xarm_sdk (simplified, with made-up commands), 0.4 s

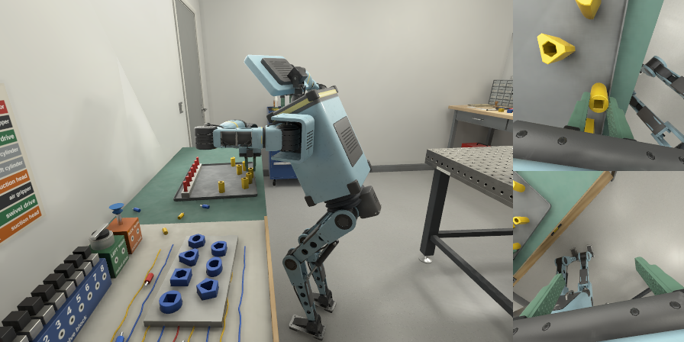R 307 -303 331, 0 0 -100, 0 -100 0, 110. L 352 75 54, 1 1 -100, -89 -46 -1, 27. Base. Camera -381 1263 528, 48 -81 -33, -87 -49 -4
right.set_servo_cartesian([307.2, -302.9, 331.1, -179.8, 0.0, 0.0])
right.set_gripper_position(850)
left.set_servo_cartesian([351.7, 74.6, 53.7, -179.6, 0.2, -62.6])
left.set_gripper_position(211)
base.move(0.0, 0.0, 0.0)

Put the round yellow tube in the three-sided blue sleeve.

right.set_servo_cartesian([307.2, -302.8, 331.1, -179.8, 0.0, 0.0])
left.set_servo_cartesian([352.6, 78.7, 67.2, -179.7, 0.2, -62.6])
left.set_gripper_position(142)
base.move(-0.1, 0.2, 0.0)
